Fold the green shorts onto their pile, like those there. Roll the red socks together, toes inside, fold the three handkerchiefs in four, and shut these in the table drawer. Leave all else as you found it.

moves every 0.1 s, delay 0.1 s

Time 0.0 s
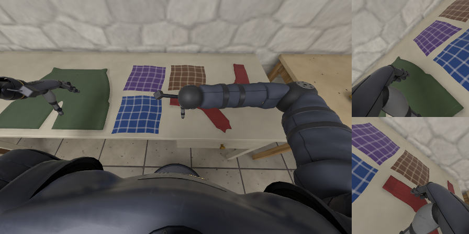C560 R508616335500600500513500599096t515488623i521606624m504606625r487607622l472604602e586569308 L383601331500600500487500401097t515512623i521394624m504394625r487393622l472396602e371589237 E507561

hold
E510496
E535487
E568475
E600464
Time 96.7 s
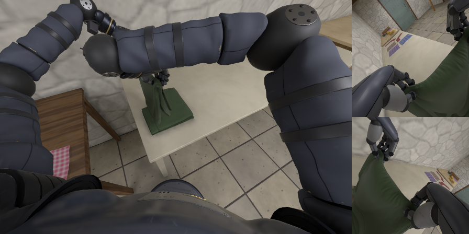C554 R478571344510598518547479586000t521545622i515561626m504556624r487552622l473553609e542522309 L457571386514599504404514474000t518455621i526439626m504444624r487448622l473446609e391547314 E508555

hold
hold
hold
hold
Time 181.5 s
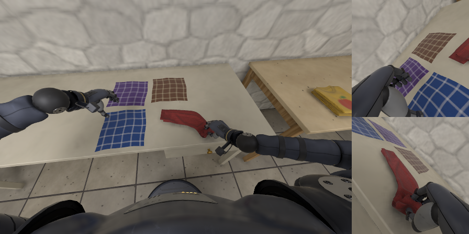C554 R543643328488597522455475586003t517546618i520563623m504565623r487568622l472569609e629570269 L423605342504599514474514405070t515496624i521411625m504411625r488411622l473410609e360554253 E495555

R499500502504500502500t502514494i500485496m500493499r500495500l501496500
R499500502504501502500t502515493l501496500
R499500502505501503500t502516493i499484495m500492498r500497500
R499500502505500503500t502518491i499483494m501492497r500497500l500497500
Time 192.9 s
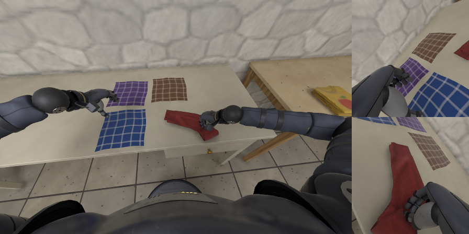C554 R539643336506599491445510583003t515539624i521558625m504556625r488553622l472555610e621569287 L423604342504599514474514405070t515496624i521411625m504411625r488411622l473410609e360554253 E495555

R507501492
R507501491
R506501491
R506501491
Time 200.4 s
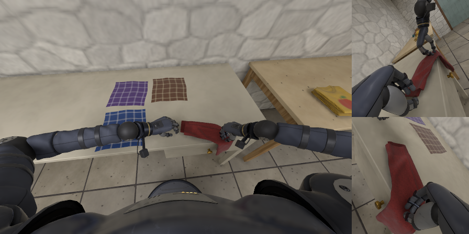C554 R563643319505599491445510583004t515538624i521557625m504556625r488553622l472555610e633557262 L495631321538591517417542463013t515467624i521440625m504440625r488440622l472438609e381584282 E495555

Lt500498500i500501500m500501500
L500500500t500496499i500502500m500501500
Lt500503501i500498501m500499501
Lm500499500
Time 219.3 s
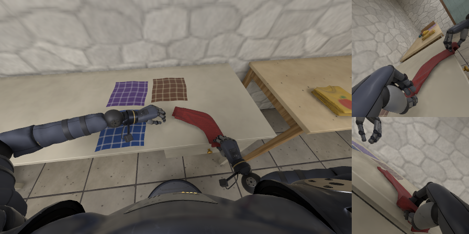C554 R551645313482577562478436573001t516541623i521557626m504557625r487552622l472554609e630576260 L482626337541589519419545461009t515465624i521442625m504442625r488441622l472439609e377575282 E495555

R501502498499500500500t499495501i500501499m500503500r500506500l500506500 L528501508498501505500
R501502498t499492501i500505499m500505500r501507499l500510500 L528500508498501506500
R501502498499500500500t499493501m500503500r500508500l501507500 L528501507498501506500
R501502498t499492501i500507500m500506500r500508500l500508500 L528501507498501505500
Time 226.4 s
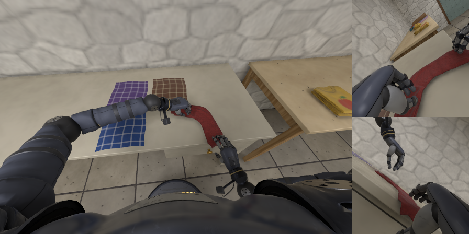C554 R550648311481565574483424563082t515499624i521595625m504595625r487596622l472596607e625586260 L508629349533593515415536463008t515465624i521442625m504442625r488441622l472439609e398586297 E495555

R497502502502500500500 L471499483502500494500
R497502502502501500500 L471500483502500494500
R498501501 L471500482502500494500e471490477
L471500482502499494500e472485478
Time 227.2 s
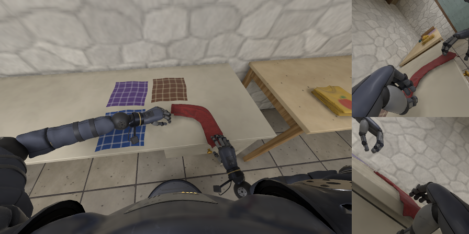C554 R549649312481563576485422561082t515499624i521595625m504595625r487595622l472596606e624588261 L484628334548585522423553465008t515465624i521442625m504442625r488441622l472439609e375580277 E495555

hold
hold
hold
hold
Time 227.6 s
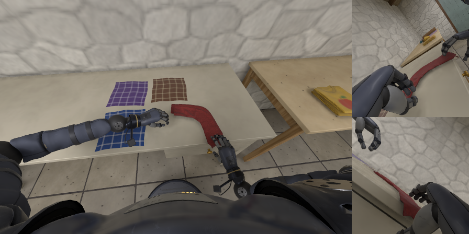C554 R549649312481563576485422561082t515499624i521595625m504595625r487595622l472596606e624588261 L483628334548585522423553464008t515465624i521442625m504442625r488441622l472439609e375580277 E495555

L500499499
L500499499500501500500
hold
hold
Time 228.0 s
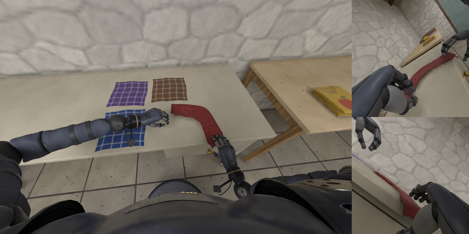C554 R549649312481563576485422561082t515499624i521595625m504595625r487595622l472596606e624588261 L483628334549585521423553465008t515465624i521442625m504442625r488441622l472439609e375580277 E495555

hold
R500500503502500501500t500503500i500497500m500499500r500497500l500498501
R501500507503500501500t500511501i500493501m500496500r500495500l500496502
R501500508504500501500t500504500i500495500m500495500
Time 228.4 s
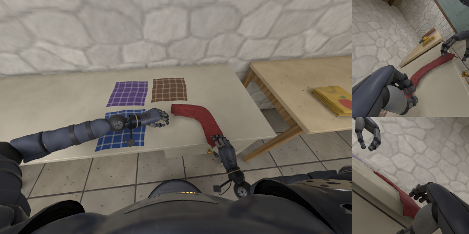C554 R549649312481561577485421559078t515501625i521593625m504595625r487593622l472595607e624588261 L483628334549585521423553465008t515465624i521442625m504442625r488441622l472439609e375580277 E495555

R501500508504500501500t500503500i500497500m500498500r500495500l501495502
R501499507503500501500t501513499i500492500m500496500
R501499505503500501500t500502499i500495500m500495500r500495500l500495501
R501500503503500501500t500501500m500495500
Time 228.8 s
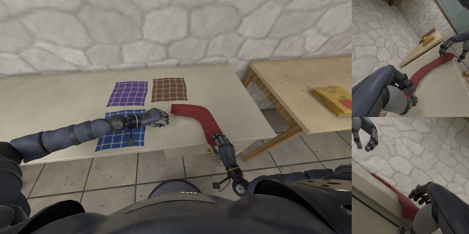C554 R549648316480557580486418555060t515512625i521585626m504589625r487588622l473589609e623589262 L483628334549585521423553465008t515465624i521442625m504442625r488441622l472439609e375580277 E495555

R501500501502500500500t499500500i500498500m500495500r500495500l500496500
R500499499502500500500m500495500
R500498499t500508500i500496500m500498500r500495500l500496500
R500499499t501519498i500490499m500496500
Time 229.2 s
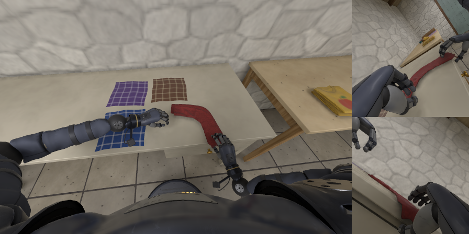C554 R549648316480554582487416552055t515512624i521582626m504583625r487582622l473584610e622590262 L483628334549585521423553465008t515465624i521442625m504442625r488441622l472439609e375580277 E495555

R501499499t500504500i500495500m500495500r500495500l500497500
R501498499t500496500i500498500m500495500l500497500
Ri500498500m500495500r500495500l500497500
R500498499499500500500m500495500l500497500
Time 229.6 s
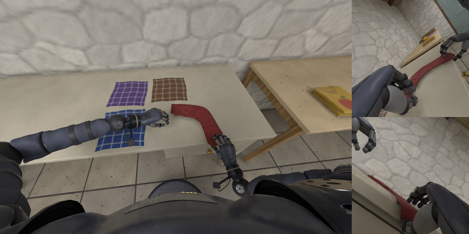C554 R550647316480554582487416552045t515517624i521576625m504578625r487577622l473580610e623589262 L483628334549585521423553465008t515465624i521442625m504442625r488441622l472439609e375580277 E495555

Rt500508499i500497500m500499500r500496500l500495500
R500498498498500499500t500504500i500498500m500497500r500497500l500498500
Rt500505500i500496500m500495500r500495500l500496500
R501498499498500500500t500503500i500496500l500496500
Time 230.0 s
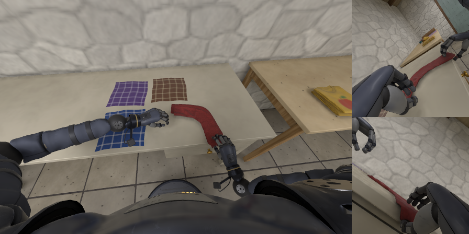C554 R550647315480556580486417554038t515520624i521572625m504574625r487572622l472575610e624588262 L483628334549585521423553465008t515465624i521442625m504442625r488441622l472439609e375580277 E495555

R501498499498500500500t500504500i500496500m500495500r500495500
R500498499498500499500t500504500i500496500m500495500l500496500
R500498499498500499500t500503500i500496500m500495500r500495500l500495500
R500498499497500499500t500504500i500496500m500495500l500495500
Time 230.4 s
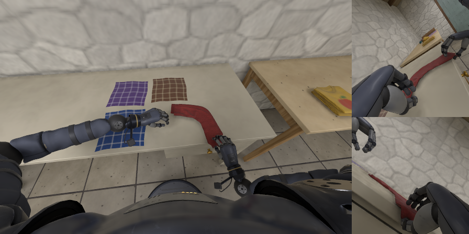C554 R550646315481558579486419557027t515524624i521567625m504567625r487566622l472570610e624587261 L483628334549585521423553465008t515465624i521442625m504442625r488441622l472439609e375580277 E495555

R500498499496500499500t500504500i500496500m500495500r500495500l500494500
R500498499495500499500t500504500i500496500m500496500l500495500
R500498500494500499500t500504500i500496500
R500499500496500499500t500504500
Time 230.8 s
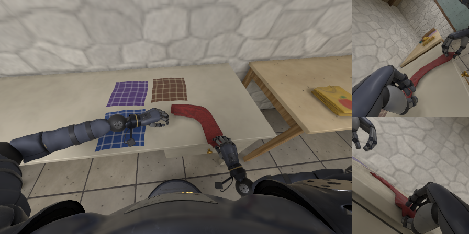C554 R550645314481564575484423562018t515529624i521562625m504561625r487561622l472563610e626584261 L483628334549585521423553465008t515465624i521442625m504442625r488441622l472439609e375580277 E495555

Ri500499500r500499500l500499500
Rt501513496i500493498m500496499r500494500l500494500
Rt502523491i499487495m500492497r500494500
Rt503530486i499483493m500490496r500495500l500495500
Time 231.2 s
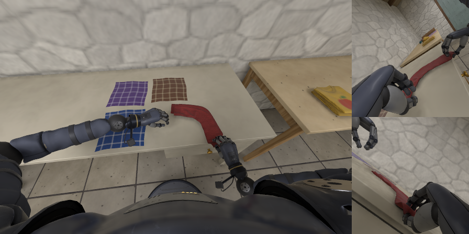C554 R550645314482566573484425564004t516538622i521556624m504558625r487557622l472559610e626583261 L483628334549585521423553465008t515465624i521442625m504442625r488441622l472439609e375580277 E495555

Rt502521490i499488495m500493497
Rt502515494i499490497m500495499r500498500
R501501500t501510496i500492498m501496499l501498500
Rt500505499i500494499m501497500r500498500
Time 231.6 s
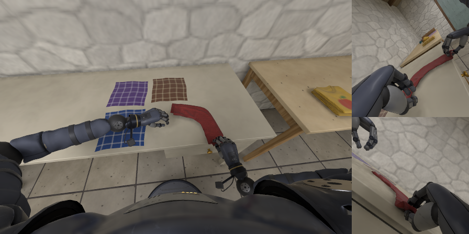C554 R550645314482565573484424563000t516541622i521556625m504556624r487553622l472555610e626583261 L483628334549585521423553465008t515465624i521442625m504442625r488441622l472439609e375580277 E495555

Rt500504499i500495499r500498500l500497499
R500501500t500506498i499494498m500497499r500498500
Rt500509497i500493498m500496499r500498500
R500500501498500500500t501510497
R500496503492500498500t501511496i500492497
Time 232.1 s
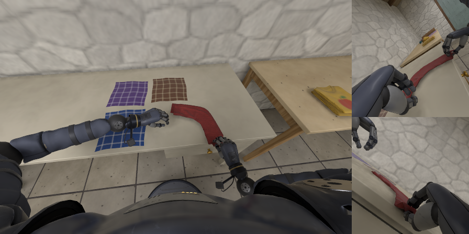C554 R550645314482566573484425564001t516540623i521555625m504555625r487551622l472552609e627583261 L483628334549585521423553465008t515465624i521442625m504442625r488441622l472439609e375580277 E495555

R499492504486500496500t501513496i499491497m500495498l500499500
R499491505483500495500t501512496i499492497r500499499
R499490506482500495500t500506498i499495498m500497499
R498491505482500496500t500508498i499493498m500496499r500499500
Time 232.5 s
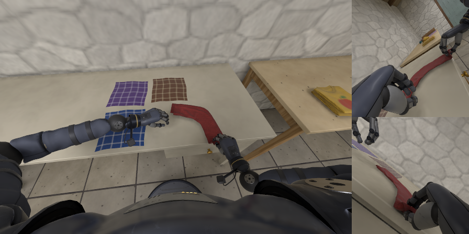C554 R550642315487583555480444580000t516540623i521555625m504554625r487550621l472551609e630574261 L483628334549585521423553465008t515465624i521442625m504442625r488441622l472439609e375580277 E495555

R498492505483500496500t500509497
R498493506483500495500t501511496i500492497r500499500l500499500
R499494507482500495500t501513495i500491497m501495498r500498500
R498494508482500496500t501514495i500490497l500499500
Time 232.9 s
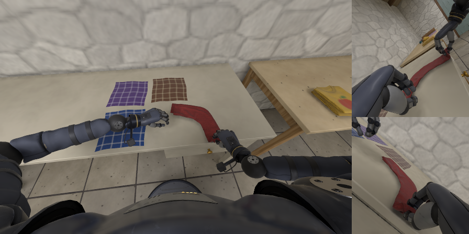C554 R549640317493595531477468592000t516540623i521555625m504552625r487548622l472551609e631568263 L483628334549585521423553465008t515465624i521442625m504442625r488441622l472439609e375580277 E495555

R498495508482500496500
R498496508482500495500m500496498l501499500
R497497508482500495500e494498521
R497498508482500496500t501516494i498489496m500495498
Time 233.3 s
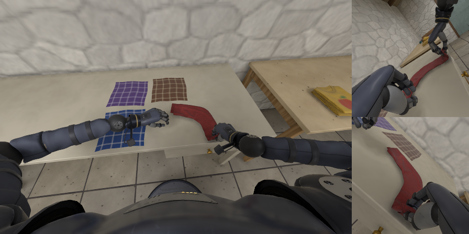C554 R549638320499600505475494597000t516540624i522554626m504552625r487547622l473550609e629567270 L483628334549585521423553465008t515465624i521442625m504442625r488441622l472439609e375580277 E495555

R497498509482500495500
R498500509482500495500t501514495i499490496
R498500509482500495500t501517493i499489495
R497502509482501495500t501515495i499490496
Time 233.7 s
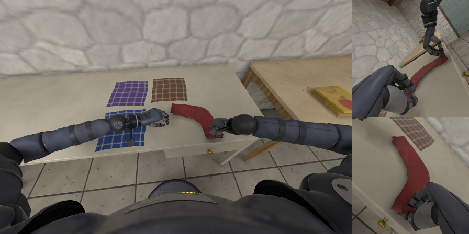C554 R548638323506598479476522594000t516540624i522554626m504551625r487547622l473549609e625568280 L483628334549585521423553465008t515465624i521442625m504442625r488441622l472439609e375581277 E495555

R497502510482501496500
R497503510482500496500
R497503510482500495500
R497504510482500495500
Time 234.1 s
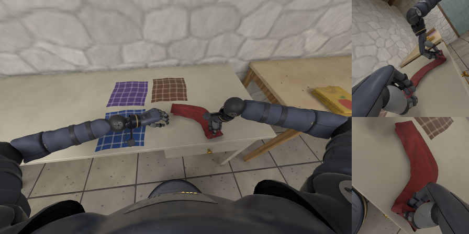C554 R547638327512588453479548585000t516540624i521554626m504551625r487547622l473549609e618571291 L483628334549585521423553465008t515465624i521442625m504442625r488441622l472439609e375581277 E495555

R497505510483500495500
R497507510483500495500t501515494
R498508508484500496500
R499506505490500498500e486502513
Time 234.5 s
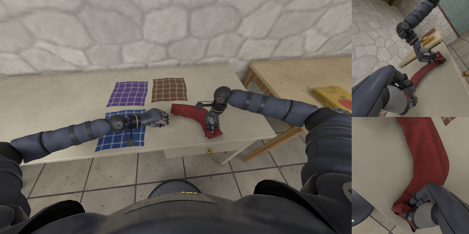C554 R546641330517572432482570569000t516540624i521554626m504551625r487547622l473549609e608574301 L483628334549585521423553465008t515465624i521442625m504442625r488441622l472439609e375580277 E495555

R499502502497500499500
hold
R500500499
hold
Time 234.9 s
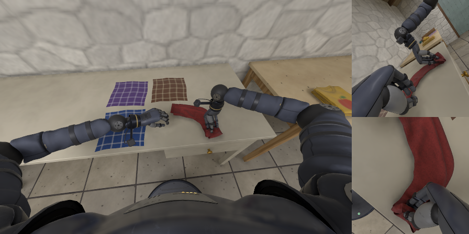C554 R546641330518569430483572567000t516540624i521554626m504551625r487547622l473549609e607574303 L483628334549585521423553465008t515465624i521442625m504442625r488441622l472439609e375581277 E495555

hold
R499500505
R497500510
R496499512
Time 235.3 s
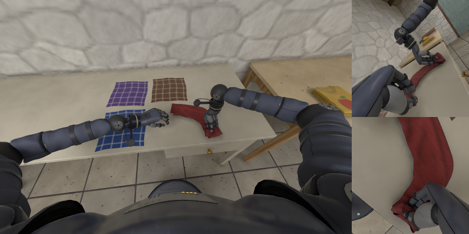C554 R545641332518570430483572567000t516540624i521554626m504551625r487547622l473549609e605574304 L483628334549585521423553465008t515465624i521442625m504442625r488441622l472439609e375580277 E495555

R497499511501500500500
R499499507507500502500
R500499503514500504500
R501498499517500504500t500510496i499492497m500499499r500502500l499502501
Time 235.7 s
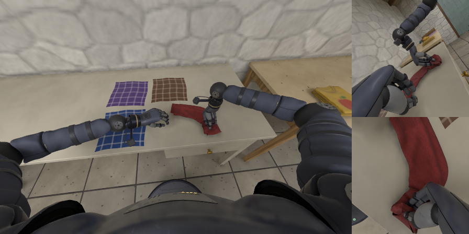C554 R545641336516577438481564574000t516540624i521554626m504551625r487547622l473549609e607573302 L484628334549585521423553465008t515465624i521442625m504442625r488441622l472439609e375580276 E495555

R501498498518500504500t499502499i499498499m500503500r500507500l499506501
R500499499518500505500t499494500i500504499m500509500r500508499l500511500
R500500500517500505500t499493501i500505500m500509501r501507500l500510500
R500500499517500505500t500493501i500505500r500507500
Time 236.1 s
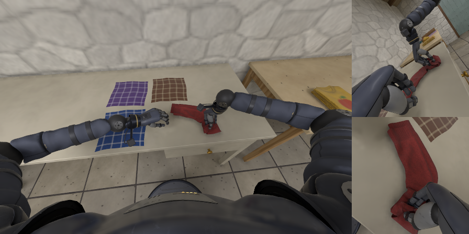C554 R544641337510591461478541589007t515536624i521558625m504558625r488555621l472559609e615573294 L483628334549585521423553465008t515465624i521442625m504442625r488441622l472439609e375581277 E495555

R500500498517500505500t500495501i500505500m500504501r500507501l500505500
R501501497517500504500t500496500i500504500m500504500r500507500l500505500
R501502498516500504500m500503500r500504500
R500502498515500504500t500496500i500504500m500504500r500505500l500504500
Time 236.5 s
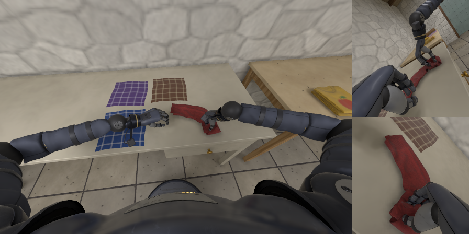C554 R544642337504599485476516596018t515531625i521563626m504563625r488563621l472566609e620573286 L483628334549585521423553465008t515465624i521442625m504442625r488441622l472439609e375581277 E495555

R500502498513500504500t500497500i500503500r500503500
R500501499512500504500t500495500i500505500m500504500r500505500l500504500e507500488
R501501499511500503500i500503500r500503500
R500501500509500502500t500493500i500505500m500505500r500505500l500505500
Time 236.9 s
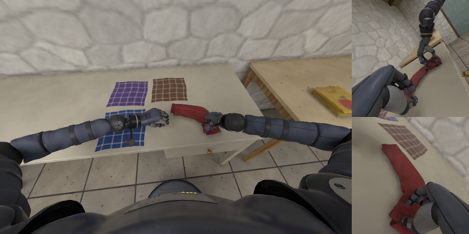C554 R544642337499600504475496597026t515526624i521568626m504567625r488568622l472570609e623573281 L483628334549585521423553465008t515465624i521442625m504442625r488441622l472439609e375580277 E495555

R500501501508500502500i500502500m500503500r500502500l500503500
R500501501508500502500t501491500i500505500m500505500r500504500l500505500
R500501501508500502500i500503500m500503500
R500500501507501502500t501490500i500505500m500505500r500505500l500505500
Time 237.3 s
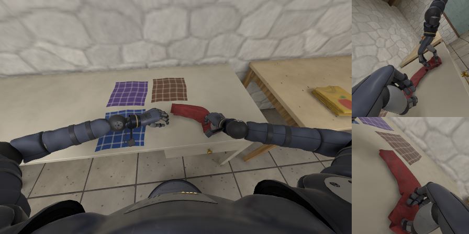C554 R544641338496599516475483595037t514521624i521573626m504573626r488573622l472575609e624575278 L483628334549585521423553465008t515465624i521442625m504442625r488441622l472439609e375580277 E495555

R501500501506501502500t501491500
R501501500504500501500
Rt501495500
hold
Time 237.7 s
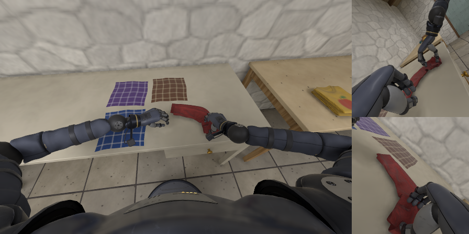C554 R544641338494597522476477594047t515514624i521576626m504576626r488576622l472578609e625575276 L483628334549585521423553465008t515465624i521442625m504442625r488441622l472439609e375580277 E495555

Rt501499501
Rt500500501
Rt500501501
R500502501t500502500
hold
R501502499502501500500t500505500i500498500m500498500r500498500l501498500
R503501495508501502500t500506499i500496499m500498499r500493500l501493500
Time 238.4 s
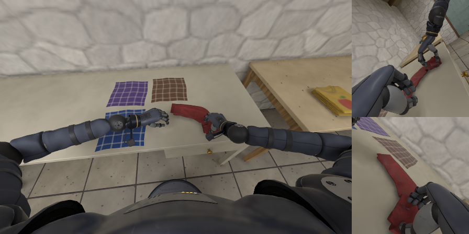C554 R544641338494597522476477594046t515515624i521576626m504576626r488576622l472578609e625575276 L483628334549585521423553465008t515465624i521442625m504442625r488441622l472439609e375580277 E495555

R504500490514502503500t500501500i500498500m500499500r500497500l500497500
R504499488516502504500t500502500i500498500m500499500r500497500l500497500
R504499488515502504500t500510498i500494499m500497499r500497500l500497500
R503500488512502503500t499504500i500497500m500495500r500499500l500498500
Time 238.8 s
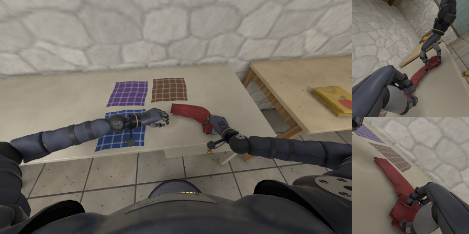C554 R545640335491591541480458589038t516520624i521572625m504574625r488571622l473573609e626578269 L483628334549585521423553465008t515465624i521442625m504442625r488441622l472439609e375580277 E495555

R502501488508502502500t499502500i500496500r500497500l500497500
R502501489506502501500t499500501m500496500r500498500
R503501489505502501500t500505500i500497500m500499500r500496500l500496500
R503501488504502501500t500499500i500500501r500499500l500499500
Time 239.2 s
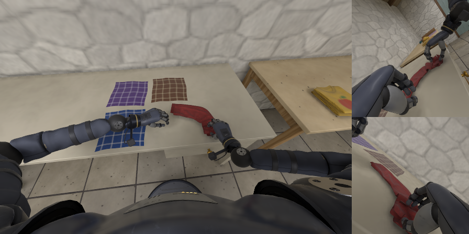C554 R546640330490585552483447583028t515525624i521567625m504569625r488568622l472570610e627579265 L483628334549585521423553465008t515465624i521442625m504442625r488441622l472439609e375580277 E495555

R503502488503503500500t500503500i500496500m500496500r500496500l500496500e500502498
R502502489502503500500
R502501491499503500500t500503501i500494500m500495500r500495500l500495500
R502502492493503499500t500502501i500496500m500495500r500496500
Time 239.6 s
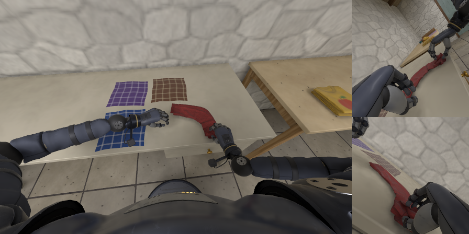C554 R547641325491583555487444582020t515529624i521563625m504565625r488564622l472566610e627580264 L483628334549585521423553465008t515465624i521442625m504442625r488441622l472439609e375580277 E495555

R501502494488503498500t500503500i500496500m500495500r500496500l500496500
R501501496485503498500t500504500m500495500
R501501497486502498500t500505499i500496499m500499500r500495500l500495500
R500500498492501499500t502517494i499490496m500496498r500495500l500495500
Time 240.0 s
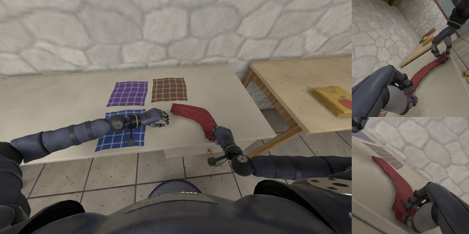C554 R548642322495592540490460591011t515534624i521559625m504559625r488559622l472561610e627578265 L483628334549585521423553465008t515465624i521442625m504442625r488441622l472439609e375581277 E495555

Rt503524490i499486495m500494497r500495500l500495500
R500500500t502517493i499490497
Rt502512495i500491497m500498499
Rt502508497m500498500r500499500
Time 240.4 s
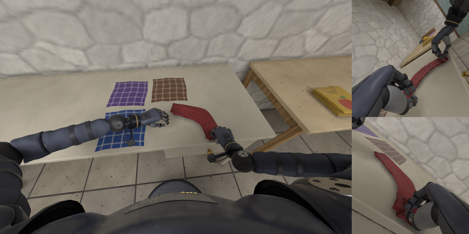C554 R548642322496593536490464593000t515545621i521556625m504556623r488554622l472555610e627578266 L483628334549585521423553465008t515465624i521442625m504442625r488441622l472439609e375581277 E495555

Rt501504499i500493498r500499500l500499500
Rt501500501i499496499m500499500
Rt501498501i499497499r500498500l500498500
Rt501496502i499498500m500500501
Rt500496502i500499500
Rt500495502i500499500m500501501
Rt500495502i500501500r500499500l501499500
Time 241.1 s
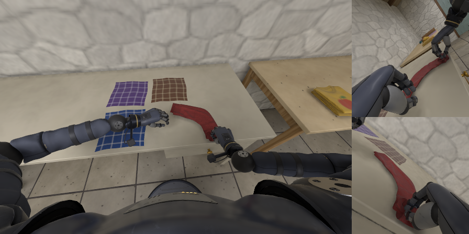C554 R548642322496593536490464593000t515540623i521553625m504556625r488551622l472553610e627578266 L483628334549585521423553465008t515465624i521442625m504442625r488441622l472439609e375581277 E495555

hold
Rr500499500
hold
Ri500499500
R500499502498500499500t500499500i500501500m500501500r500503500l499503500
R500498503497500499500t500497500i500505500m500503500r500508500l500505500
R500498503t500493500i500509500m500506500r500508499l500511500
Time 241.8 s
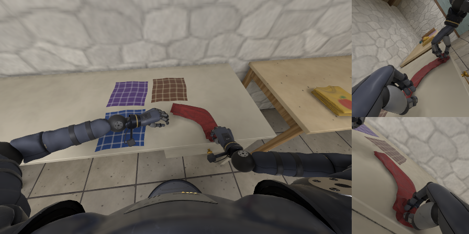C554 R548642322497594534490466593004t515537624i521554625m504557625r488552622l472554610e627578266 L483628334549585521423553465008t515465624i521442625m504442625r488441622l472439609e375581277 E495555

R500498502t500496500i500506500m500504500r500508500l500507500
R500498501501500500500t500493500i500507500m500506500r500509500l500509500
R500498501502500501500t500496500l500507500
R500498501503500501500t500494500i500506500m500506500r500507500l500508500
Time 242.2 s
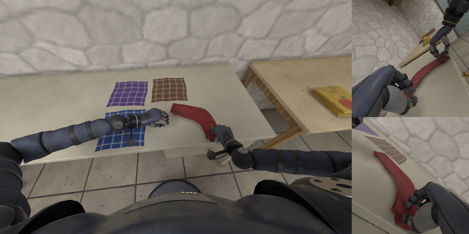C554 R548641323497594534490466593019t515530624i521563625m504564625r488563622l472565610e627578266 L483628334549585521423553465008t515465624i521442625m504442625r488441622l472439609e375581277 E495555

R500498500504500500500
R500499500504500500500t500494500i500505500m500505500r500506500l500505500
R501499499504500501500i500504500l500504500
R501498499504500501500t500495500i500505500m500505500r500505500l500505500
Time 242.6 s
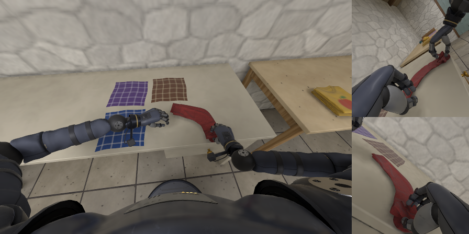C554 R548640323496592539490460591031t515524624i521570625m504570625r488570622l472572610e627578265 L483628334549585521423553465008t515465624i521442625m504442625r488441622l472439609e375581277 E495555

R501498498504500500500t500496500i500504500m500504500r500504500l500504500
R501499497505500500500t500495500i500504500m500504500r500504500l500504500
R501499495507500501500t500495500i500504500m500504500r500504500l500504500
R502501492509500501500i500504500m500504500r500504500l500504499
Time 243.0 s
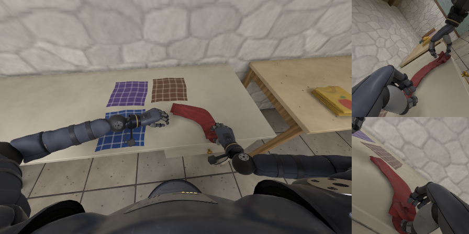C554 R548639323496589545490455589040t515520624i521574625m504575625r487575622l472577610e627579264 L483628334549585521423553465008t515465624i521442625m504442625r488441622l472439609e375581277 E495555

R503503490510500501500t501496500i500504500m500503500r500503500l500503499
R502507490509500501500r500502500l500502500
R501510492505500501500t500499500i500500501m501500500r500499500l501500500
R500512495497500500500i500499500m500499500r500499500l500499500
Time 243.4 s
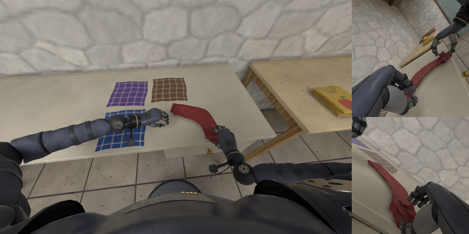C554 R549641319494582557491442581049t515515624i521579625m504579625r487579622l472582609e627582261 L483628334549585521423553465008t515465624i521442625m504442625r488441622l472439609e375581277 E495555

R500511499490500499500i501500500m501500500r500497500l500497500
R500509502486500498500t500506500i500498500m500499500r500495500l500495500
R500506502486500498500t500501500i500499500r500498500l500498500
R500503501491500499500t500507500i499496500m500498500r500497500l500496500
